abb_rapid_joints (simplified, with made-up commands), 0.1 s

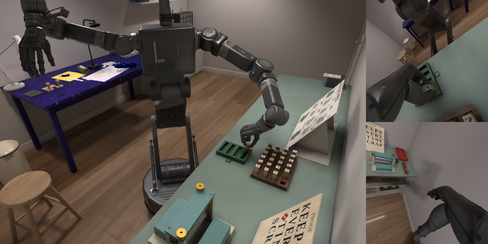R joints 10 107 15 101 102 -74 15, 395 -463 480, 0 0 -100, 100 0 0, 96, tips 15 -12 123, 21 106 124, 4 106 125, -13 107 122, -28 104 102. L joints 59 45 -73 59 105 -93 -120, 431 328 59, 0 2 -100, 65 76 2, 7, tips 15 -31 124, 16 -62 126, 7 -45 63, -10 -43 56, -22 -42 51. Torso joints 382. Base. Camera 1251 -74 722, -85 10 -52, 13 99 -3
T_ROB_R: MoveAbsJ [9.6,106.6,15.0,100.9,102.4,-74.2,15.2], v10, fine, tool0;
T_ROB_R: g_MoveTo 96.0;
T_ROB_R: Set_thumb [14.9,-12.0,123.1];
T_ROB_R: Set_index [21.1,105.6,124.2];
T_ROB_R: Set_middle [3.9,106.3,125.3];
T_ROB_R: Set_ring [-12.6,106.7,121.6];
T_ROB_R: Set_little [-28.2,104.4,102.2];
T_ROB_L: MoveAbsJ [58.9,45.0,-72.6,59.3,105.1,-93.2,-120.4], v10, fine, tool0;
T_ROB_L: g_MoveTo 7.5;
T_ROB_L: Set_thumb [15.2,-31.1,124.0];
T_ROB_L: Set_index [15.9,-62.1,125.7];
T_ROB_L: Set_middle [6.7,-45.1,63.0];
T_ROB_L: Set_ring [-10.0,-43.1,55.8];
T_ROB_L: Set_little [-21.8,-41.7,50.7];
Set_torso [382.3];
Set_base [0.0,0.0,0.0];

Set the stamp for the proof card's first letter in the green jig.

T_ROB_L: g_MoveTo 8.0;
T_ROB_L: Set_thumb [15.2,-30.6,124.0];
T_ROB_L: Set_index [15.4,-63.2,125.7];
T_ROB_L: Set_middle [6.7,-45.2,64.5];
T_ROB_L: Set_ring [-10.0,-42.7,56.7];
T_ROB_L: Set_little [-21.0,-40.9,51.1];
